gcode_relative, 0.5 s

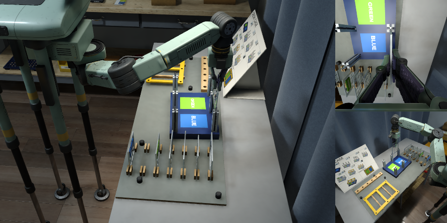R 733 -89 1043, 0 4 -100, 100 6 1, 2. Base. Camera 636 -1171 1767, -6 78 -62, 100 8 0

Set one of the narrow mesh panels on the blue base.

G91 G1 X0.1 Y1.1 Z-23.9 A-0.7 B-0.1 C0.3 S0.0
